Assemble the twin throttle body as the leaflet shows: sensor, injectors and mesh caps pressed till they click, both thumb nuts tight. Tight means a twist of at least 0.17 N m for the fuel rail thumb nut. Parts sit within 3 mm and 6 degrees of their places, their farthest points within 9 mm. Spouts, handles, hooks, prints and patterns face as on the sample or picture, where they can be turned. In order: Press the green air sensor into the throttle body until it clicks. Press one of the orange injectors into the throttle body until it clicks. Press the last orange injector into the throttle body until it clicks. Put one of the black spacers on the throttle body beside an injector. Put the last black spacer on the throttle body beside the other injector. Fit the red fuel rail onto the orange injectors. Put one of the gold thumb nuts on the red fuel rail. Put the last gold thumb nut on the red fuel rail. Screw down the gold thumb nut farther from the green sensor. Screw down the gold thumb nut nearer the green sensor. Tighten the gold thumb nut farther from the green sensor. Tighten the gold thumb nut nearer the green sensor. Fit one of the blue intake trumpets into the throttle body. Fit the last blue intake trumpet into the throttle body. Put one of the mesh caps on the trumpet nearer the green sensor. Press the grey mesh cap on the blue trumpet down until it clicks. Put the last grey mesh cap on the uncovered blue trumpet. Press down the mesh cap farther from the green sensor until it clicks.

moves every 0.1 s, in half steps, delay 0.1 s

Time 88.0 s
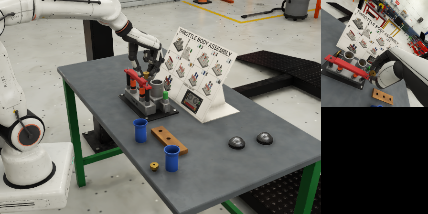C528 R487634587502600500591498542019t521546676i534586678m509587678r486560580l469560572e382557497

R500504498
hold
hold
R500502498502500498500
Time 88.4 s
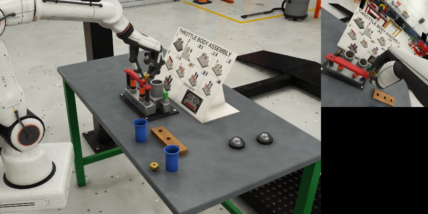C528 R487635587502600501590498543019t521546676i534586678m509587678r486560580l469560572e383557498

R500506500
R500510500502500500500
R500510498
R501510496
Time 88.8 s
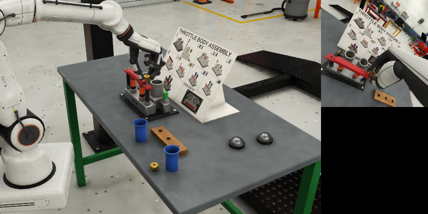C528 R487637587502600502590497543019t521546676i534586678m509587678r486560580l469560572e382557498

R500510498
R500510498
R500508498
R500508498
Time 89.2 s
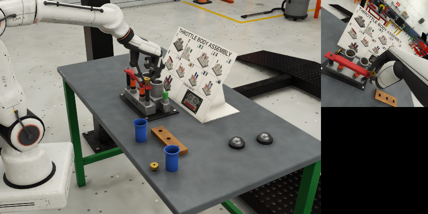C528 R487640587502600502590497543019t521546676i534586678m509587677r486560580l469560572e383557498

R500510498
R500508498
R500496498
hold
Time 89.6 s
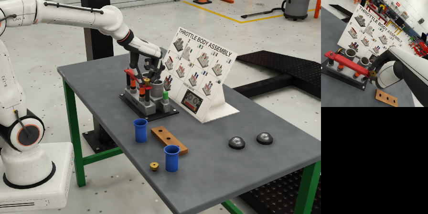C528 R487641587502600502590497543019t521545676i534586678m509586677r486560580l469560572e383557498

hold
R500498498
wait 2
R500498498500516500500
R500498498500532500500
R500498500500546500500
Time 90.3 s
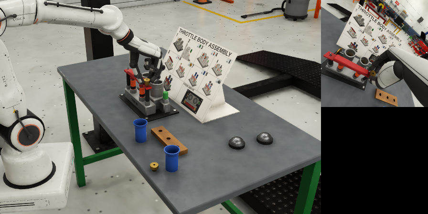C528 R487641587502600502592497538019t521545676i534586678m509587677r486560580l469560572e383557498

R500498500502556500500
R500498500500552498500
R500498498498534500500t502508498i499496499m500497499
R500498498498492500500t501503500i500499500m500499500
